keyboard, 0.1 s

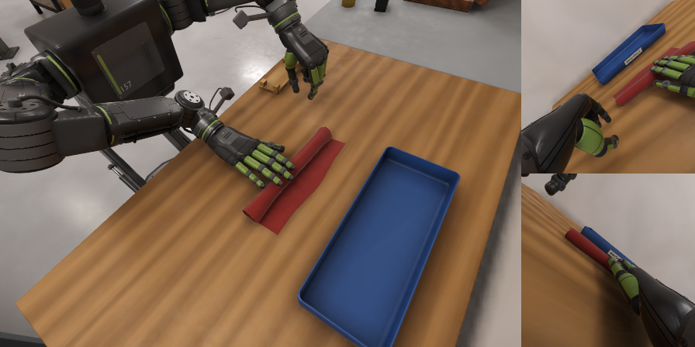R -42 529 384, 38 88 -29, 70 -48 -53, 30, tips 56 104 74, 27 144 96, 5 153 102, -18 145 97, -39 120 88. L 64 425 540, 2 100 -8, -72 6 69, 14, tips 15 -26 124, 15 -68 125, 6 -43 74, -10 -40 66, -22 -40 59. Base. Camera 1376, -7 81 59, 100 8 0

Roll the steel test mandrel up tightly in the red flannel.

R> d6 s4 L> a3 f5 s17 k2
